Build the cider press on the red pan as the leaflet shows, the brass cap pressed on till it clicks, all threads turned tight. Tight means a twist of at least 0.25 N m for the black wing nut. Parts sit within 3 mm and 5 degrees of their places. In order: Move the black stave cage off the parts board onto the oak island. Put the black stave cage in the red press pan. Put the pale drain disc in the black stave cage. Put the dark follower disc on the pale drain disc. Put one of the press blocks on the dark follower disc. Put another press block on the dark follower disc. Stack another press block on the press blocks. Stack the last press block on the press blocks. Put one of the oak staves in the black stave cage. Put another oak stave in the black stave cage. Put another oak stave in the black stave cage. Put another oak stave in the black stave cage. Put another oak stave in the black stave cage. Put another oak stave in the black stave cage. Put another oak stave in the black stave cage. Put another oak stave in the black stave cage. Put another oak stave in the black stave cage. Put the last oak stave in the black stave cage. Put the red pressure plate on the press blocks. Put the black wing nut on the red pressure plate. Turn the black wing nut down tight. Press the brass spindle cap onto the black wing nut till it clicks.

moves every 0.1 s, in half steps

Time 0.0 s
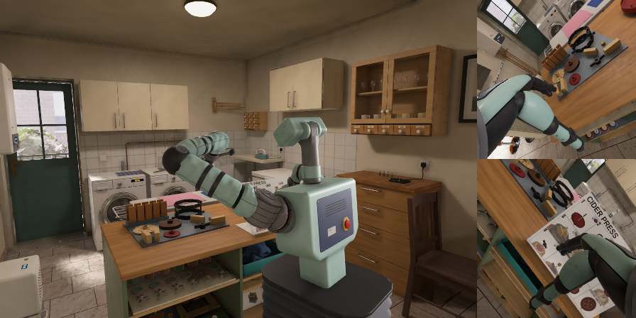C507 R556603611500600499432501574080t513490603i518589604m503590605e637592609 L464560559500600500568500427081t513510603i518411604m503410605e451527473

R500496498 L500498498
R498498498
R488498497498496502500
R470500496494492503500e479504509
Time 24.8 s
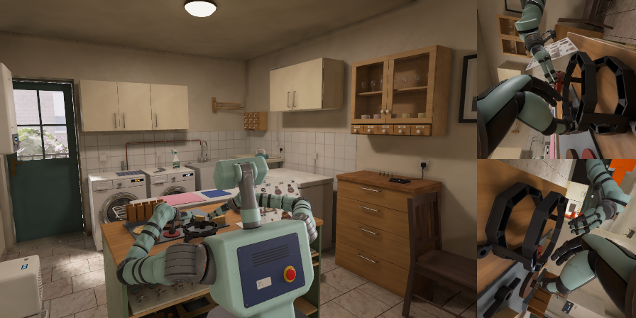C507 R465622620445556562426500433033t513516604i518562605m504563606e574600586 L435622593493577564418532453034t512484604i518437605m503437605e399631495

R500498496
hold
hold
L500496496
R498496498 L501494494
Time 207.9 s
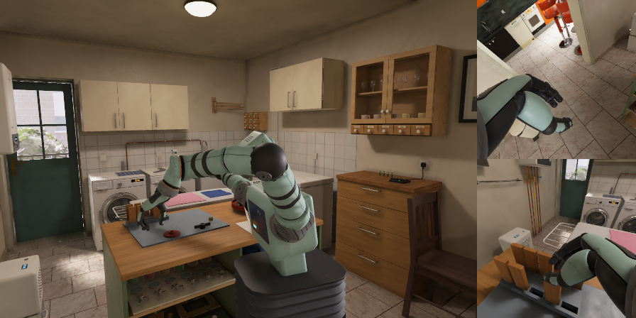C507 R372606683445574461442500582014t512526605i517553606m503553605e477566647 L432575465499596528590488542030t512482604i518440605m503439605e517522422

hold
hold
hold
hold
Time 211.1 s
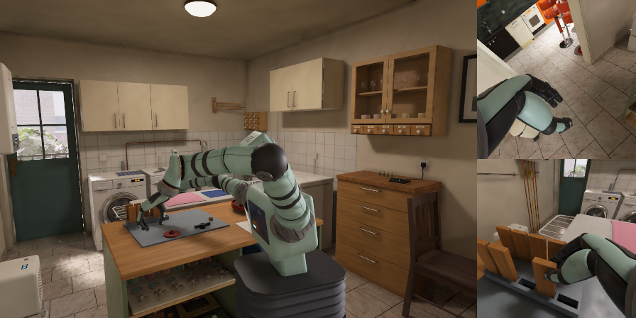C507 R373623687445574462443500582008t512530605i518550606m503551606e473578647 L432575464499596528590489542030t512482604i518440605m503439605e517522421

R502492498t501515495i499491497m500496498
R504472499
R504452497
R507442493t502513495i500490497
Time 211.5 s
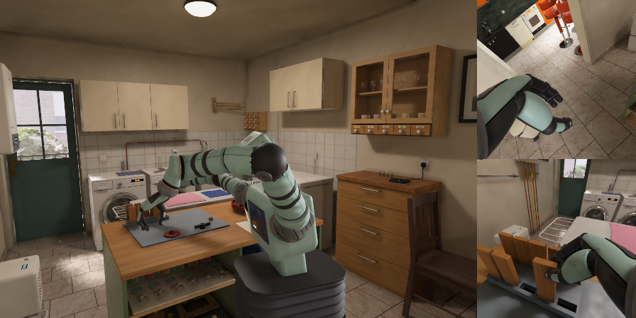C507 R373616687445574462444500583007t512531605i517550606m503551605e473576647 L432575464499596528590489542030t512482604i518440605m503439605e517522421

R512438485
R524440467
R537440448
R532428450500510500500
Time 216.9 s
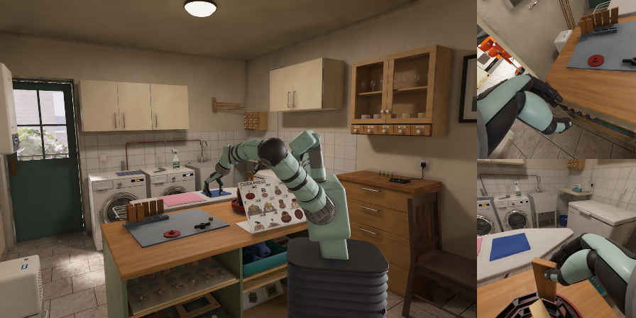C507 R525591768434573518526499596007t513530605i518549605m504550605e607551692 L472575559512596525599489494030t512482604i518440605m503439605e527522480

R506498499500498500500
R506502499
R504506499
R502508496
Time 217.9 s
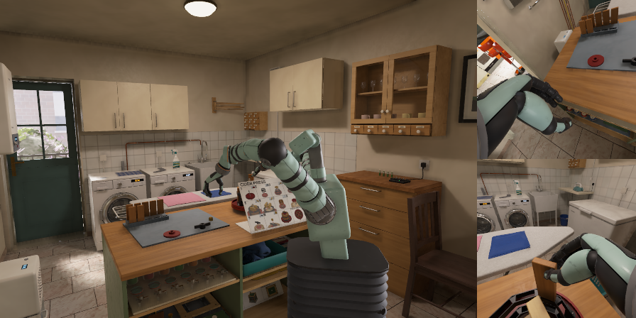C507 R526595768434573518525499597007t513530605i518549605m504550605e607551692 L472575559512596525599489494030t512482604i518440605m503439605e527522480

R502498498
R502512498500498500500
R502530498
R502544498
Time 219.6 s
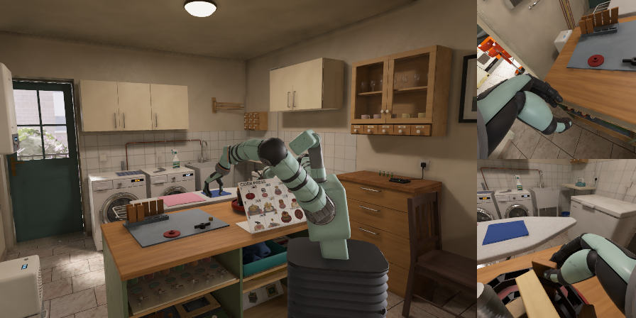C507 R526614769434573517524500597007t513529605i518549606m504550605e605559695 L472575558512596525599489494028t512481604i518441605m503440605e527522480

Rt500499500i500501500m500501500 Lt501493499i500504499m500502499
Rt500499500m500501500 Lt500497500i500503500m500503500
Rt500498500i500502500m500502500 Lt500497500i500503500m500502500
Rt500498500i500502500m500503500 Lt500502501i500500501m500500501
Rt500497500i500503500m500503500 Lt500499500i500501500m500501500
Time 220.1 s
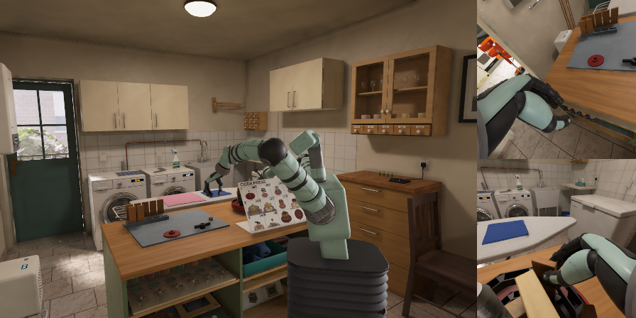C507 R526615769434573517524500597013t513526605i518552606m504553605e605559695 L472575559513596525599489494023t513478604i518444605m503442605e527522480

Rm500501500 Lt501492498i500506498m500503499
Ri500501500 Lt500499500i500500499m500501500
Rt500500499 Lt500502501i500498501
R500492498 L501498494
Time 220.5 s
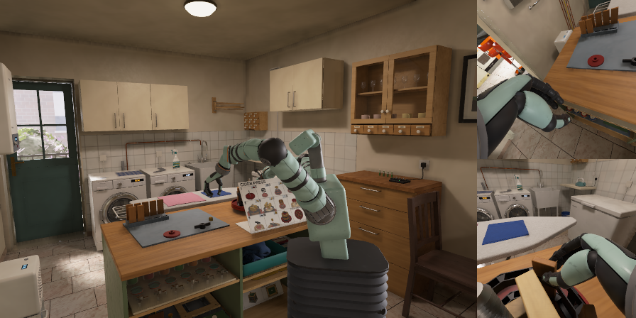C507 R526615769434573517524500597015t513525605i518554606m504554605e605559695 L472575558512596525599489494020t513477604i518444605m503443605e527522480

R500470498 L493504473502496502500e493520477
R502442496m499500500 L483512443504492502500e496534453
R503418494 L472516416506488503500
R499404490 L468520401505486505500
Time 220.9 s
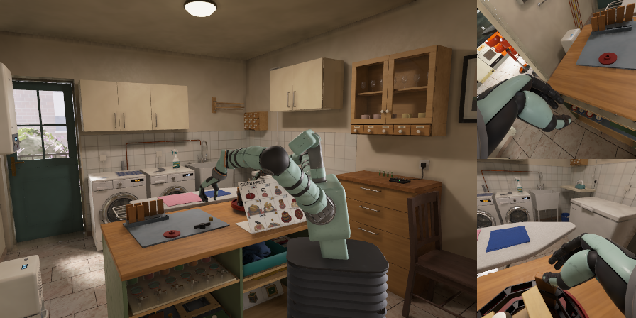C507 R526602769434573517524500597015t513525604i518554606m503554605e606554693 L467578545509595529600491501022t513478605i518443606m503443605e527528471

R488412466 L466522399505484505500
R473432440 L466524399505484505500
R463448423 L466524399505486505500
R459460412 L466524399505486505500
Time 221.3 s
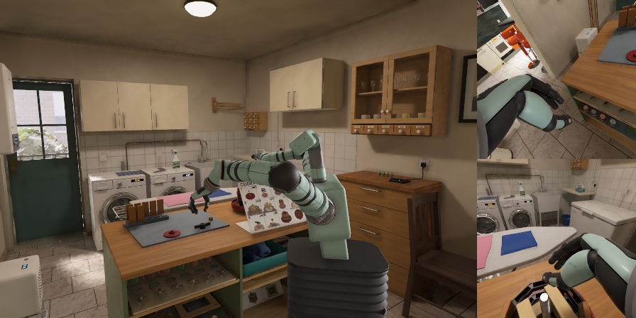C507 R519588755434573517524500597015t513525604i518554606m503554605e608547689 L459584523502594534599494511022t513478605i518443606m503443605e532538457

R457466408 L464522399505484505500
R455468408 L466522399507484505500
R455470408 L466524399505484505500
R457470408 L466524399505484505500
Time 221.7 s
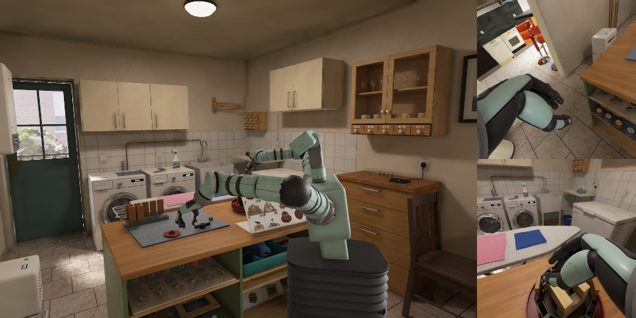C507 R509581735434573517524499597015t513525604i518554606m503554605e607548690 L451590501494592539597496523022t513478605i518443606m503443605e538547448

R458472414e460600547 L466522401505484505500
R462472419e438618547 L466522401505484505500
R466476431e430586528 L466522401505484507500
R472482446 L466522401505484507500
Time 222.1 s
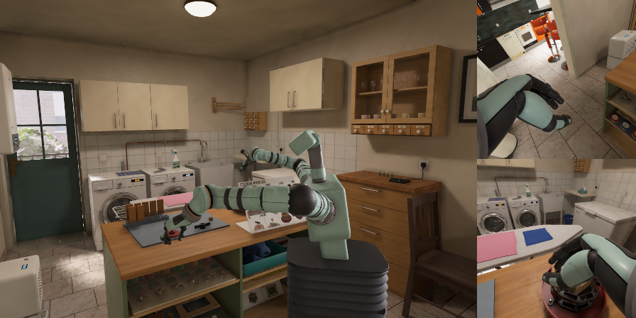C507 R501576718434573517524500597015t513525604i518554606m503554605e596567698 L442595479486590542594498534022t513478605i518443606m503443605e541552444

R484488468 L466522399505484505500
R496494487 L466524399505484505500
L466522401505484507500
L466522403505484507500
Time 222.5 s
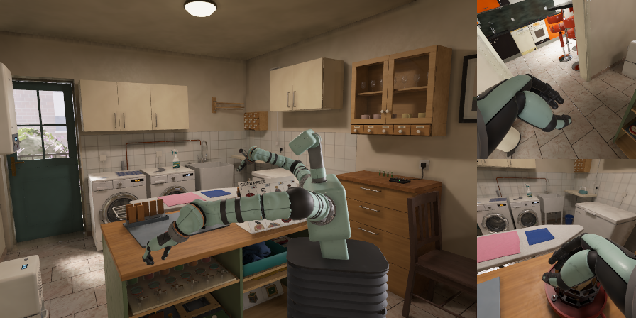C507 R499575715434573517524499597015t513525604i518554606m503554605e592569698 L434601456478587544589499545022t513478605i518443606m503443605e539555444

L466522403505484505500
L464522403505484505500
L464522405505484507500
L465520407505484507500e445552519
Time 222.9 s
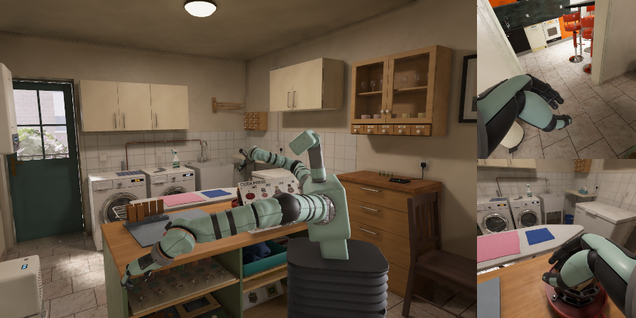C507 R499575716434573517524500597015t513525604i518554606m503554605e592569698 L426606434470584545584500555022t513478605i518443606m503443605e531559447

L471516422505488505500e445564521
Re496500500 L479514443503490504500e449560524
L490508470
L497502494
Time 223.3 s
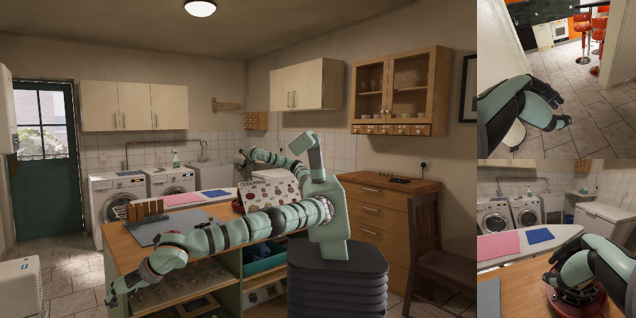C507 R499575715434573517524500597015t513525604i518554606m503554605e592569698 L422609423466582546580500560022t513478605i518443606m503443605e521570451

hold
hold
R504498500
hold
R504498500 L502498502
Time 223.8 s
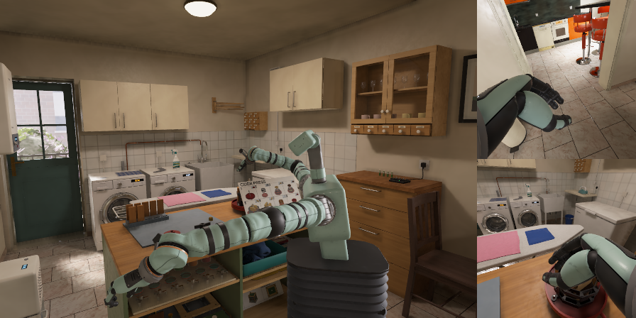C507 R499575715434573517524500597015t513525604i518554606m503554605e592569698 L422609423466582545580501560022t513478605i518443606m503443605e521571452

R506500503 L503498504
hold
hold
hold
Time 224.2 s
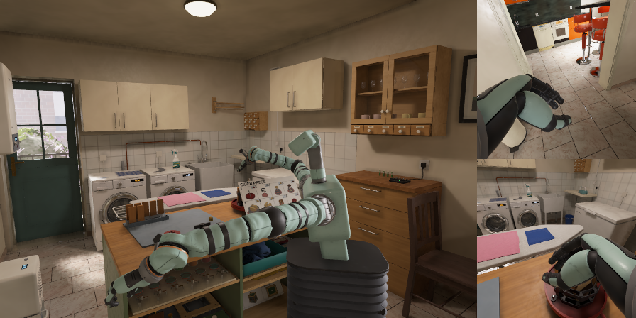C507 R500575716434573517524500597015t513525604i518554606m503554605e593568698 L422609424466582545580501560022t513478605i518443606m503443605e521570451

hold
B500501499
B500503495
B500508488
B500512482
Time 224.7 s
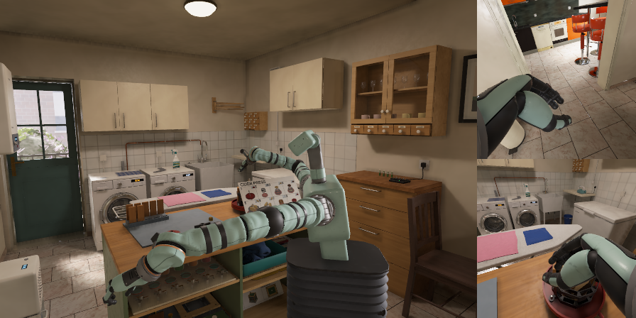C507 R502575717434573518526500597015t513525604i518554606m503554605e595569697 L419609426467582546581501558022t513478605i518443606m503443605e519570451

B500517476
B501521470
B501525464
B501529458
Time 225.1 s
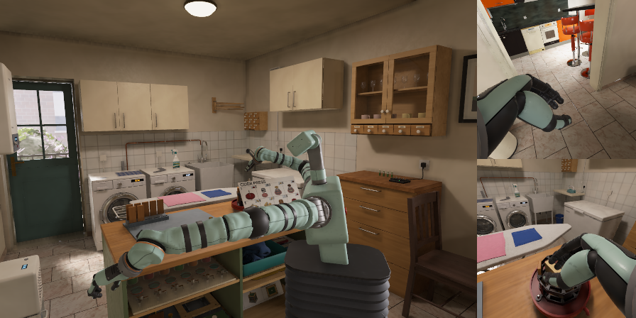C507 R514575716436573524534500594015t513525604i518554606m503554605e605569688 L405609434471582549586501551022t513478605i518443606m503443605e507570450

B501533452
B502536447
B502539443
B502542438
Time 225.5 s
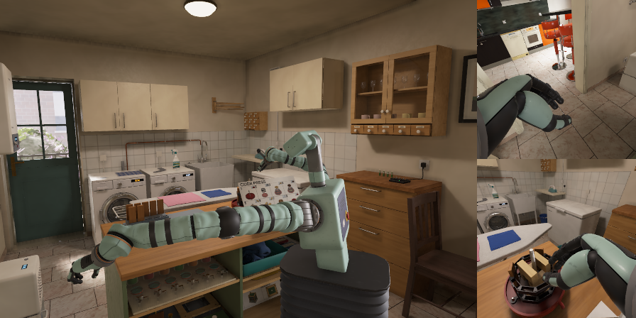C507 R536575712440573534549500587015t513525604i518554606m503554605e620569670 L383609452479582553593501536022t513478605i518443606m503443605e485570452

B503546434
B504548431
B504550427
B503552424
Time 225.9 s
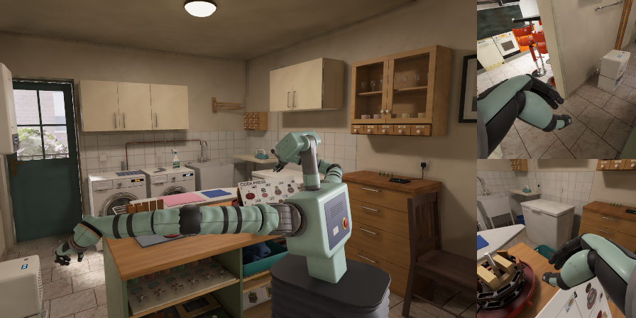C507 R562575703449573546566500575015t513525604i518554606m503554605e636569644 L357609481491582556599501515022t513478605i518443606m503443605e458570459

B504554422
B504555420
B504556418
B505557417
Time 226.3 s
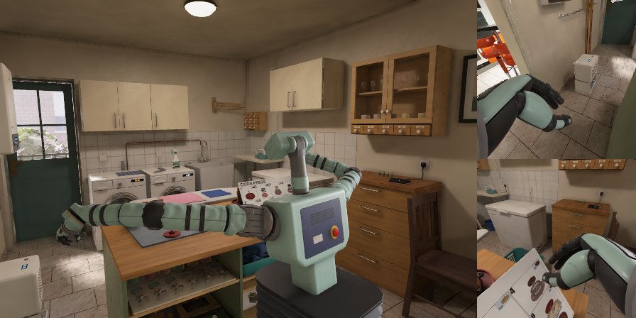C507 R590575684462573557583500556015t513525604i518554606m503554605e647569609 L337609520505582557600501490022t513478605i518443606m503443605e429571474

B505557417
B504557417
B504556418
B505555419
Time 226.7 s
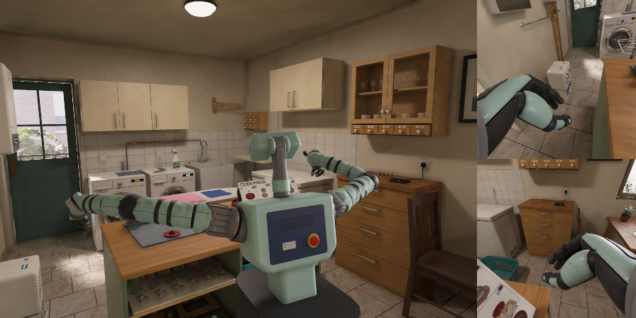C507 R613575659478573565594500533015t513525604i518554606m503554605e649569572 L326609565519582553594500465022t513478605i518443606m503443605e403571497

B504555420
B504554422
B504552425
B503550428
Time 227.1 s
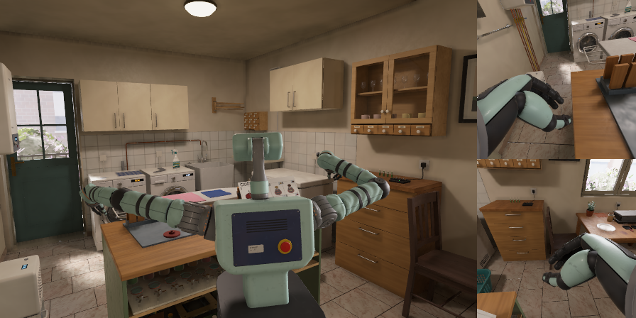C507 R628575631494573568600500509015t513525604i518554606m503554605e642569538 L327609608532582547583501444022t513478605i518443606m503443605e385570524

B503547432
B503544435
B503541439
B502539444
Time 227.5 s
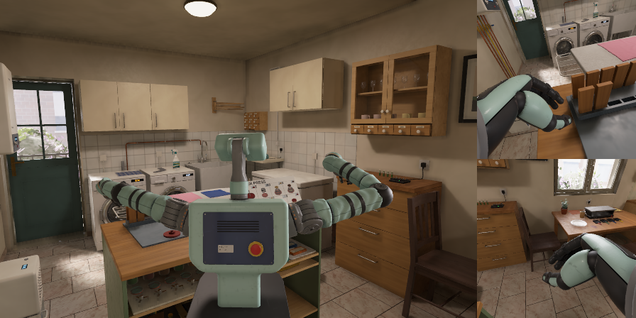C507 R635575605508573568599499489015t513525604i518554606m503554605e630569511 L335609644540582540570500428022t513478605i518443606m503443605e376570549

B502536448
B502532454
B501527460
B501524465
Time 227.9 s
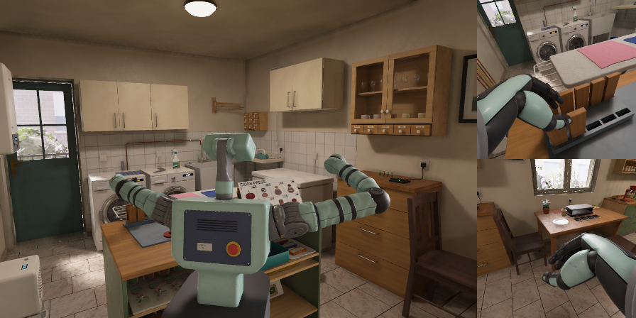C507 R636575586518573566597499475015t513525604i518554606m503554605e618569493 L346610668546582533559500419022t513478605i518443606m503443605e372570568

B501520471
B500516477
B500511483
B500507490
